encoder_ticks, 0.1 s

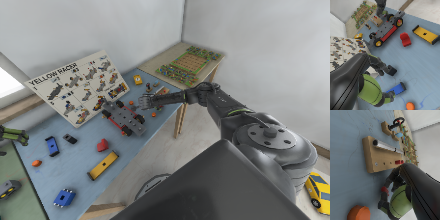R joints 62 35 -88 90 25 -100 80, 512 -276 2, -18 -44 -88, 87 -49 6, 2, tips 18 34 106, 19 58 108, 6 44 68, -10 41 61, -21 40 55. L joints 82 63 -77 74 119 -80 -70, 502 356 179, 1 1 -100, -20 98 1, 45, tips 15 -17 124, 23 -77 126, 6 -77 125, -10 -40 66, -21 -39 60. Torso joints 359. Base. Camera 87 -39 582, 53 -33 -78, -53 -85 0
2756,2441,1048,3073,2327,907,2954,2,18,34,106,19,58,108,6,44,68,-10,41,61,-21,40,55,2976,2762,1171,2888,3398,1137,1250,45,15,-17,124,23,-77,126,6,-77,125,-10,-40,66,-21,-39,60,359,0,0,2048

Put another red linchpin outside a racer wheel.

2774,2442,1047,3087,2341,891,2952,0,18,35,105,19,55,107,6,44,68,-10,41,61,-21,40,55,2973,2762,1171,2888,3398,1140,1248,45,15,-17,125,23,-76,126,6,-76,125,-10,-40,66,-21,-39,60,362,0,0,2048
